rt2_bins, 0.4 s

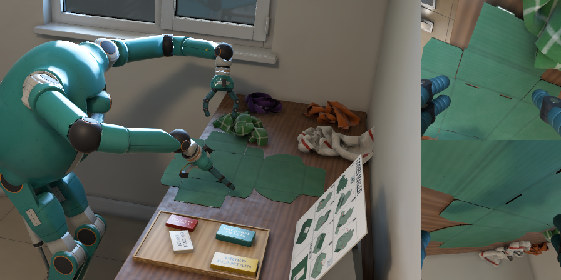R 612 -107 889, 44 59 -68, -71 69 13, 126, tips 0 -75 146, 12 74 147, -12 74 147. L 529 301 936, 9 -32 -94, 94 35 -3, 88, tips 0 53 146, 12 -52 147, -12 -52 147. Base. Camera 914 -1797 1787, -18 89 -41, 97 23 7

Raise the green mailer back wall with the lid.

0 128 128 125 128 128 128 0 128 128 128 128 128 128 128 128 128 170 108 108 117 141 210 78 128 128 128 128 128 128 128 128 128 128 128 128
